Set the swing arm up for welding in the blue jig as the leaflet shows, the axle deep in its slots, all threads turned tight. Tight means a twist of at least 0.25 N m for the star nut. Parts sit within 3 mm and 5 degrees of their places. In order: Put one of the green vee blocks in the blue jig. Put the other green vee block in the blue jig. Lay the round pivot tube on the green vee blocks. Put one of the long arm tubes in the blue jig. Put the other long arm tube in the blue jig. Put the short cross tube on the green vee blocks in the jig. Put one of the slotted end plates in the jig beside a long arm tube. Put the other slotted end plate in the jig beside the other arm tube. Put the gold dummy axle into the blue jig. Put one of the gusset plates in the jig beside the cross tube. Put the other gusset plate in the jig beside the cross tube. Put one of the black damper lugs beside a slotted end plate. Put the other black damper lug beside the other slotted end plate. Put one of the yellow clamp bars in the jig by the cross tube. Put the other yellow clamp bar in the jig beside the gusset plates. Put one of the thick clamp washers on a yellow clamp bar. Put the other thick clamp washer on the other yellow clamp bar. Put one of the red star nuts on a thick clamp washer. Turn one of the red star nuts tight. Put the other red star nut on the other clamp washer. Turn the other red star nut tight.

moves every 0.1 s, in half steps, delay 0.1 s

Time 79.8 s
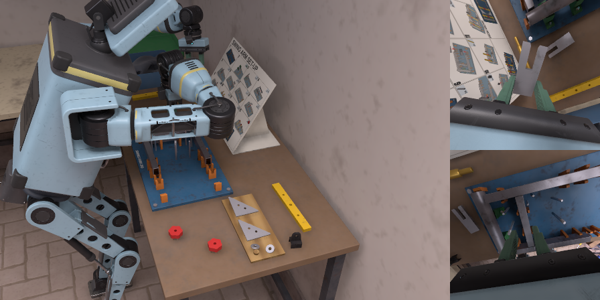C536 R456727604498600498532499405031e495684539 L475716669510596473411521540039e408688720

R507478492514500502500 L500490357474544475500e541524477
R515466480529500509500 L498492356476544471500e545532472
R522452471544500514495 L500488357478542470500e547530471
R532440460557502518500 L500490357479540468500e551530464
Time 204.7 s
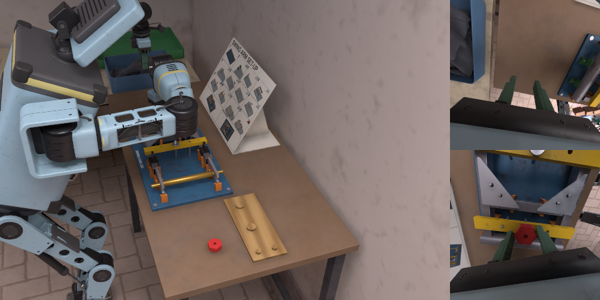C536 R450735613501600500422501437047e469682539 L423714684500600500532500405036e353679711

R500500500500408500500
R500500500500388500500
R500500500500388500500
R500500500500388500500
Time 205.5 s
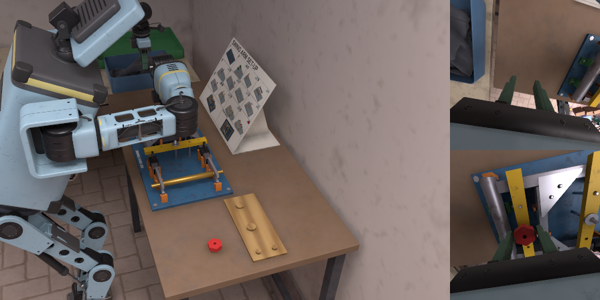C536 R450735613501600500563499423047e469682539 L423714684500600500532500405036e353679711

R500500500500388500500
R500500500500388500500
R500500500501388498500
R502500501501388498500
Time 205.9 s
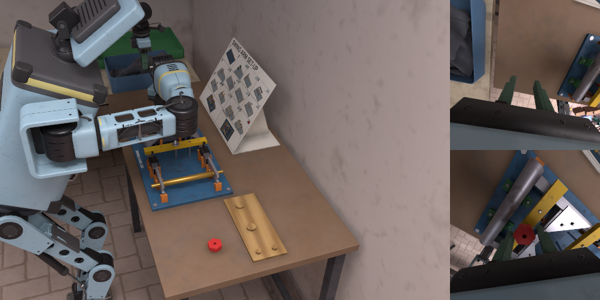C536 R450735613501600499600499495047e469682539 L423714684500600500532500405036e353679711

R502500501500390500500
R500500500500390500500
R500500500502388501500
R500500500502388501500
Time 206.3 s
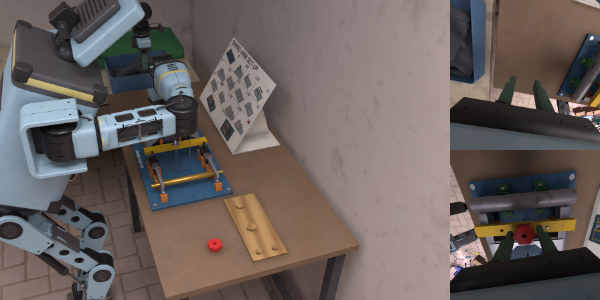C536 R450735613501600499578500562047e469682539 L423714684500600500532500405036e353679711

R500500500500388500500
R500500500501388498500e499492502
R500500500501388498500
R500500500500388500500
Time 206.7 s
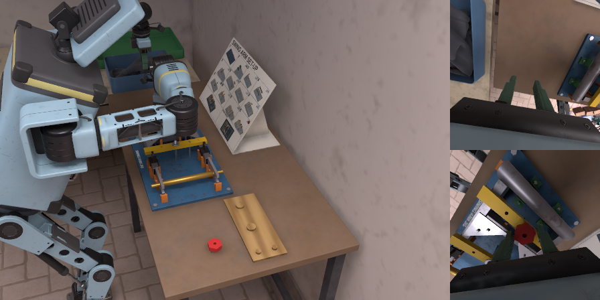C536 R450735613501600500506500600047e469681539 L423714684500600500532500405036e353679711

R500500500500388500500
R500500500500388500500
R500500500500388500500
R500500500500390500500
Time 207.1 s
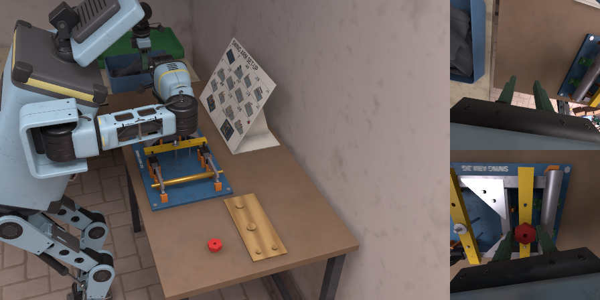C536 R450735613501600499430501572047e469681539 L423714684500600500532500405036e353679711

R500500500500396500500
R500500500500434500500
R500500500500476500500
hold
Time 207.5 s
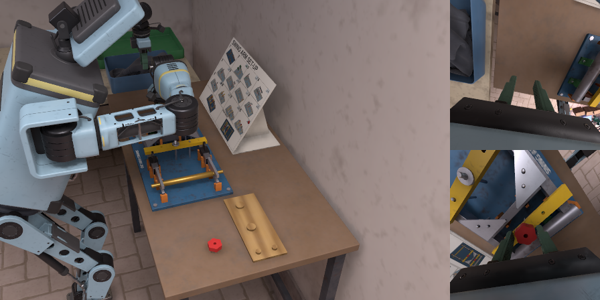C536 R450735613500600499402501520047e469681539 L423714684500600500532500405036e353679711

R500500500500500500484
hold
hold
hold
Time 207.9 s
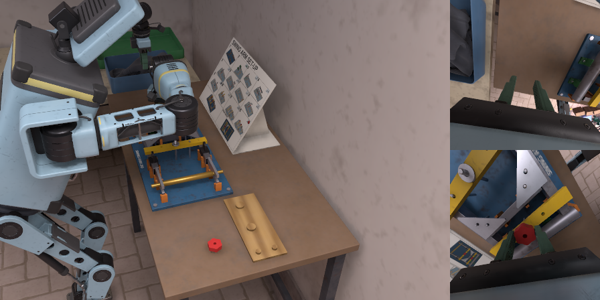C536 R449735613500600499402500519040e469681539 L422714684500600500532500405036e353679711

R503500499501502498500
hold
hold
R503500499500546500500
R503500499500592500500
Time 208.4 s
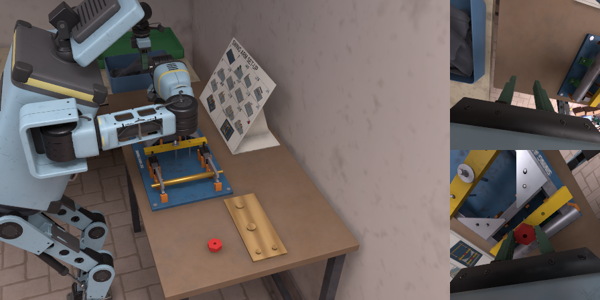C536 R449735613500600499405500532040e469681539 L423714684500600500532500405036e353679711

R503500499498612499500
R503500499498614499500
R503500499500614500500
R503500499500614500500e500494500
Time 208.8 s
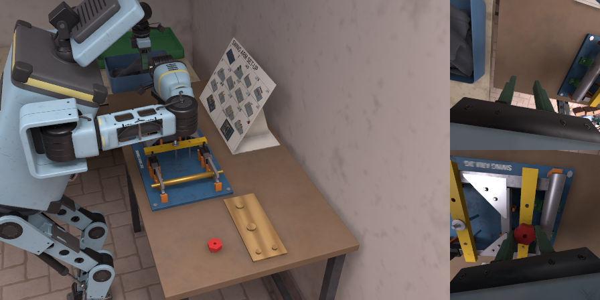C536 R450735613501600500459500591040e469682539 L423714684500600500532500405036e353679711

R503500499497612501500
R502500501499612502500
R502500501498612499500
R502500501498614499500
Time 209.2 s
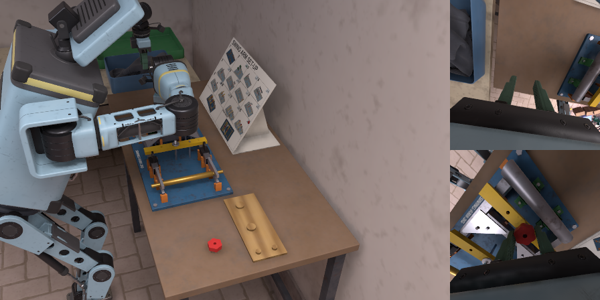C536 R450735613501600500540500592040e469681539 L423714684500600500532500405036e353679711

R502500501499612502500
R502500501499612502500
R502500501499614502500
R502500501497612501500
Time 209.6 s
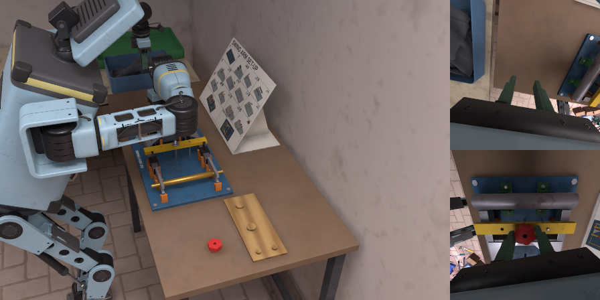C536 R449735613501600500598499522040e469681539 L422714684500600500532500405036e353679711

R502500501499612502500
R502500501499612502500
R502500501499614502500
R504500501499614502500
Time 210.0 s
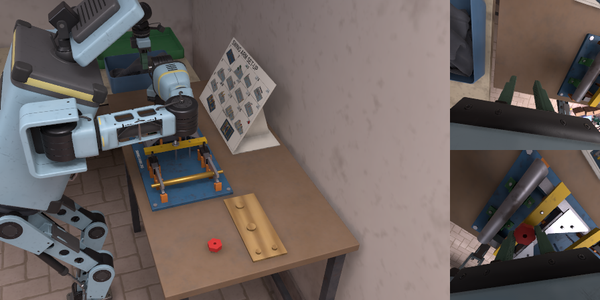C536 R449735613501600499582498443040e469682539 L422714684500600500532500405036e353679711

R504500501499614502500
R504500501501614503500e503496497
R504500501502612501500
R504500501500612500500
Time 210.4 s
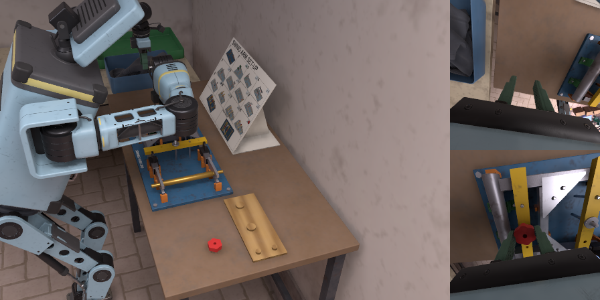C536 R449735613501600499513499401040e469682539 L422714684500600500532500405036e353680711

R504500499500612500500
R504500499500612500500
R504500499500614500500
R504500499500606500510
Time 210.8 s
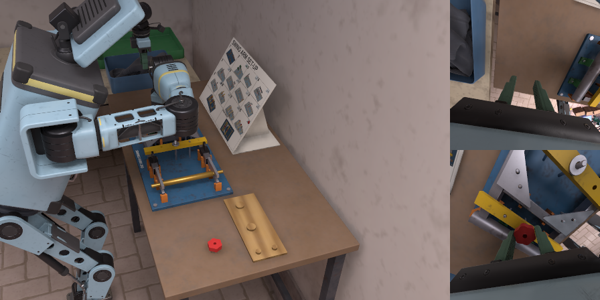C536 R449735613501600499436500423041e469682539 L422714684500600500532500405036e353680711

R504500499500568500507
hold
hold
hold
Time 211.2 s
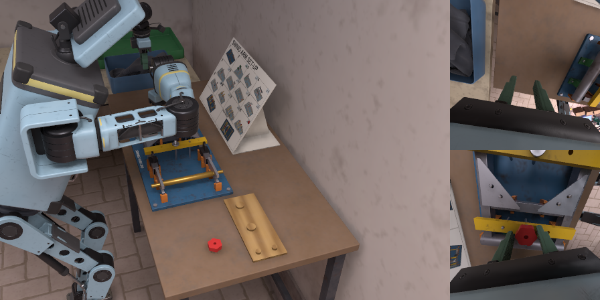C536 R450735613501600500422500437047e469682539 L423714684500600500532500405036e354680711

hold
R500500500500454500500
R500500500500408500500
R500500500500390500500
R500500500500388500500
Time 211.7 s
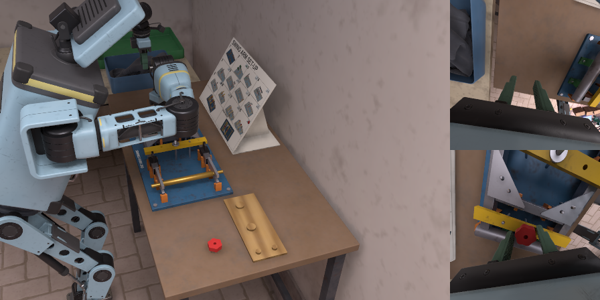C536 R450735613501600499456500410047e469682539 L423714684500600500532500405036e353680711

R500500500500388500500
R500500500503388499500
R500500500503388499500
R500500500500388500500
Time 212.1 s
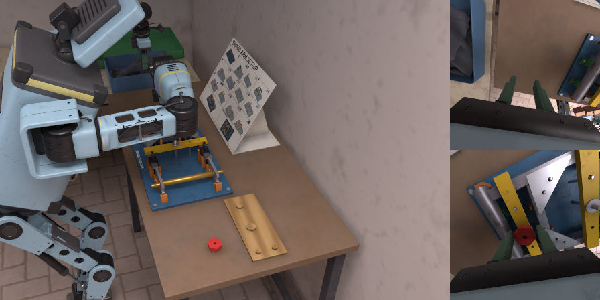C536 R450735613501600500536500407047e470682539 L423714684500600500532500405036e353680711

R500500500500388500500
R499500502501390498500
R500500500503390499500
R500500500500388500500
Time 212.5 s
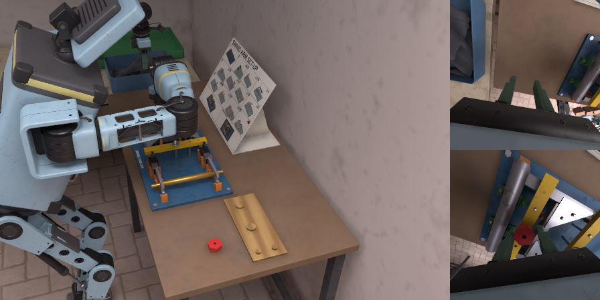C536 R450735613501600500596499473047e469682539 L423714684500600500532500405036e353680711

R500500500500388500500
R500500500500388500500e500492500
R500500500500388500500
R500500500500388500500
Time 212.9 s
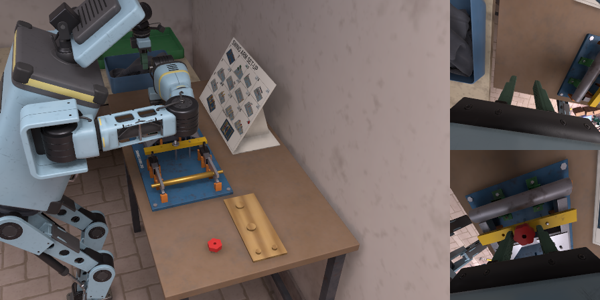C536 R450735613501600499589500545047e469681539 L423714684500600500532500405036e353680711

R498502499502388501500
R500500500502388501500
R500500500501388498500
R500500500501388498500
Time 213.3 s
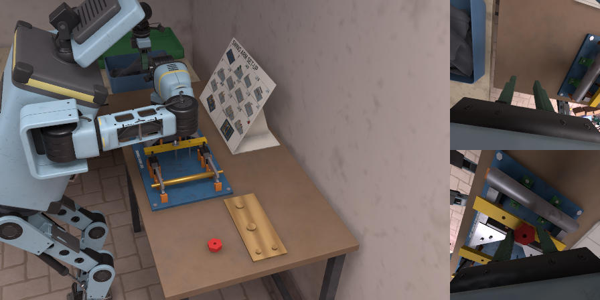C536 R450735613500600500527500596047e469681539 L423714684500600500532500405036e353680711

R500500500500388500500
R500500500500388500500
R500500500500388500500
R500500500500390500500
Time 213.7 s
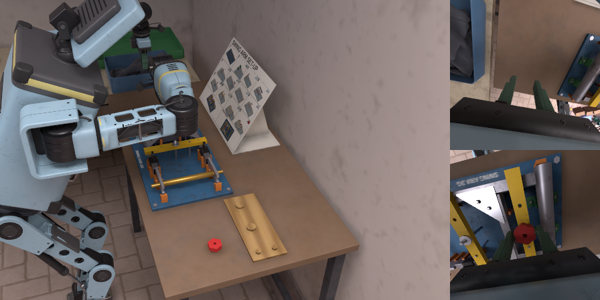C536 R450735613501600499447501585047e469681539 L423714684500600500532500405036e353680711

R500500500500390500500
R500500500501396498500e500492500
R500500500500434500500
R500500500500476500500
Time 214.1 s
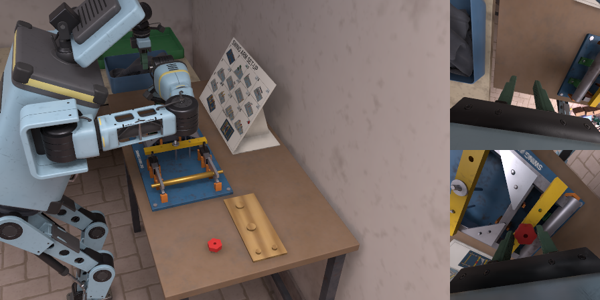C536 R450735613501600499403501524047e469680539 L423714684500600500532500405036e353680711

hold
R500500500500500500484
hold
hold
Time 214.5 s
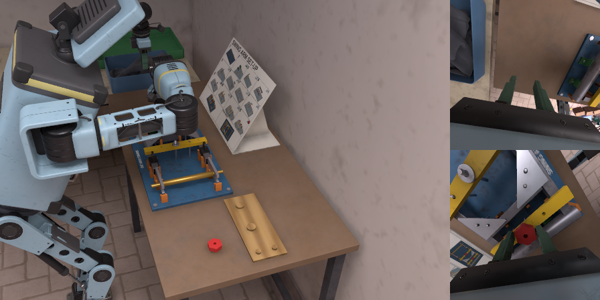C536 R449736613501600499402501520040e469681539 L423714684500600500532500405036e353680711

hold
hold
hold
R503500499500548500500
R503500499500594500500
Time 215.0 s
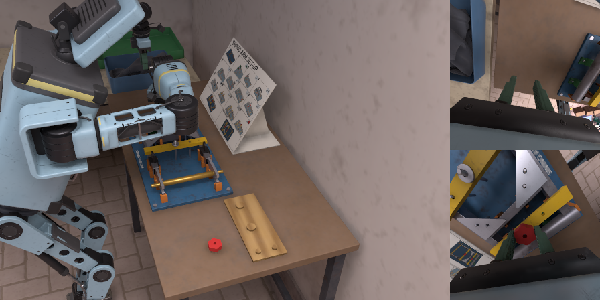C536 R449736613500600499405501532040e469681539 L423714684500600500532500405036e353680711

R503500499500612500500
R503500499500612500500
R503500499500614500500
R503500499499614502500
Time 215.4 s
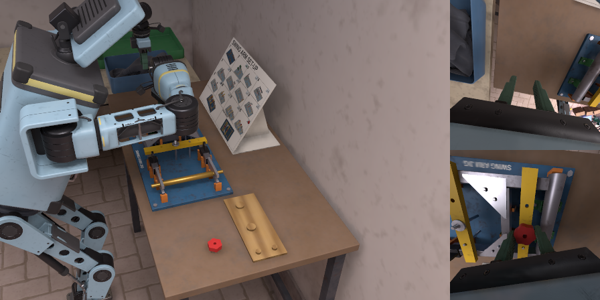C536 R450736613501600500459501591040e469681539 L423714684500600500532500405036e353680711

R503500499499614502500
R502500501499614502500
R502500501500614500500
R502500501500614500500
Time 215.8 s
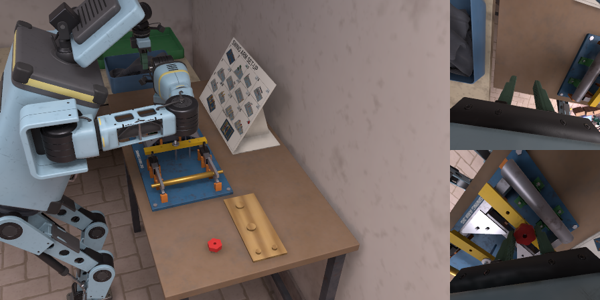C536 R450736613501600500540500592040e469681539 L423714684500600500532500405036e353680711

R502500501497614501500
R502500501499612502500
R502500501499612502500
R502500501499612502500
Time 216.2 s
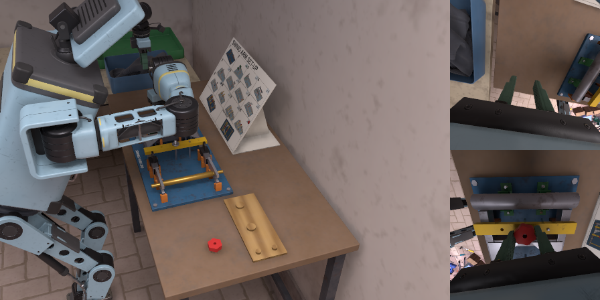C536 R449736613501600500597499523040e469682539 L423714684500600500532500405036e353680711

R502500501499614502500
R502500501499614502500
R502500501499612502500
R504500501499614502500
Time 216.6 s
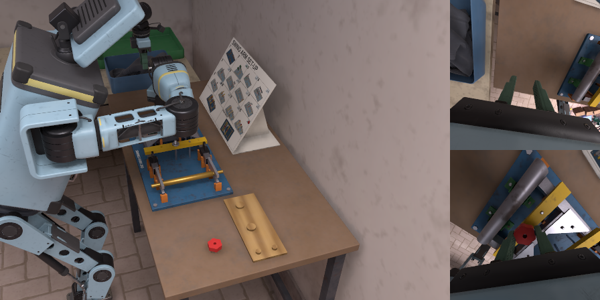C536 R449736613502600500588499452040e469682539 L422714684500600500532500405036e353680711

R504500501499614502500
R504500501499614502500e501496498
R504500501499612502500
R504500501500612500500
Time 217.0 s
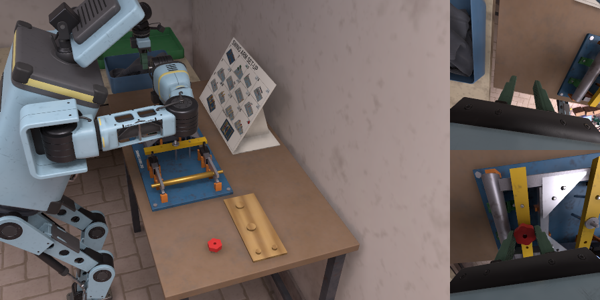C536 R449736613501600499524499403040e469682539 L422714684500600500532500405036e353680711

R504500499500614500500
R504500499500614500500
R504500499500612500500
R504500499500606500510
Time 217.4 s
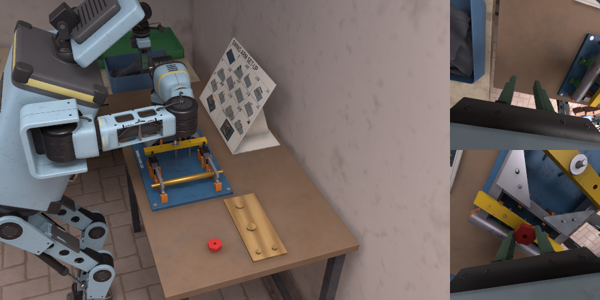C536 R449736613501600499444500417040e469682539 L422714684500600500532500405036e353680711

R504500499500566500507
R503500499500524500500
hold
hold
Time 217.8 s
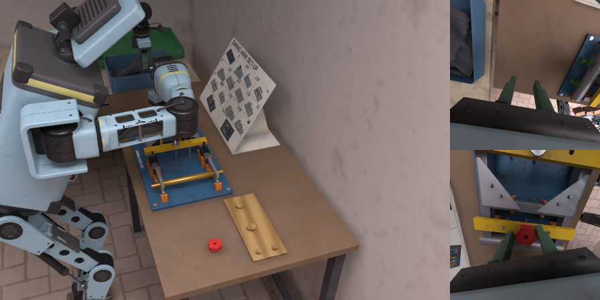C536 R450736613501600499422501437047e469683539 L423714684500600500532500405036e354680711

hold
R500500500500454500500
R500500500500408500500
R499500502500390500500
R499500502500388500500
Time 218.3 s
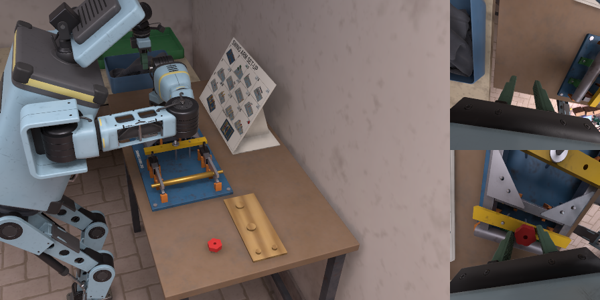C536 R450736613501600499456500410047e469683539 L423714684500600500532500405036e353680711

R500500500500388500500
R500500500502388501500
R500500500503388499500
R500500500501388498500
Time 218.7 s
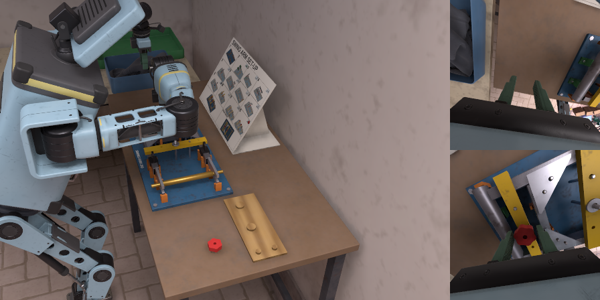C536 R450736613500600500546500411047e469683539 L423714684500600500532500405036e353680711

R500500500501390498500
R500500500500390500500
R500500500500388500500
R500500500500388500500
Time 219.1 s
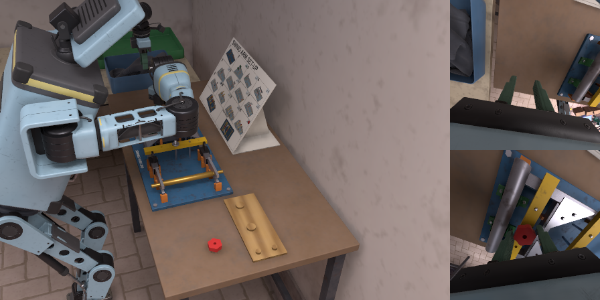C536 R450736613501600499593499464047e469682539 L423714684500600500532500405036e353680711

R500500500500388500500
R500500500502388501500e501492498
R500500500502388501500
R503500499501388498500
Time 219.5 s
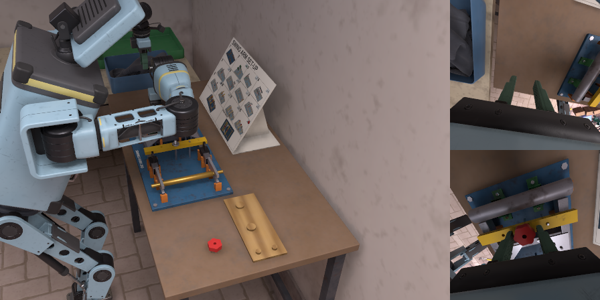C536 R450736613500600500589500545047e469681539 L423714684500600500532500405036e353680711

R500500500501388498500
R500498500500390500500
R500500500500390500500
R500500500500388500500
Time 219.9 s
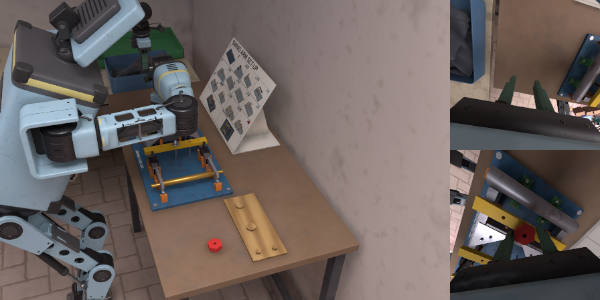C536 R450736613501600499518501598047e469681539 L423714684500600500532500405036e353680711

R500500500500388500500
R500500500500388500500
R500500500500388500500
R500500500502388501500
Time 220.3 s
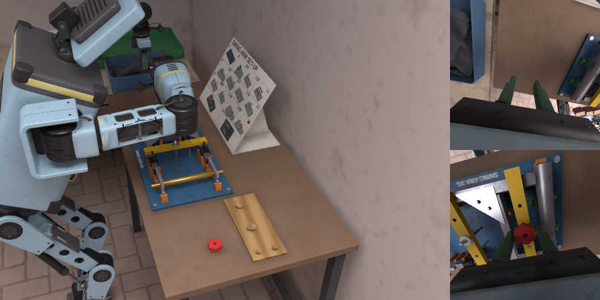C536 R450736613501600499447501585047e469681539 L423714684500600500532500405036e353680711

R500500500502388501500
R500500500501396498500
R500500500501436498500
R500500500500476500500
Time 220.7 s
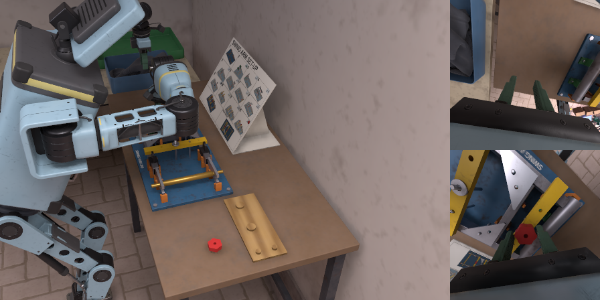C536 R450736613501600500403501524047e469681539 L423714684500600500532500405036e353680711

hold
R500500500500500500484
hold
hold
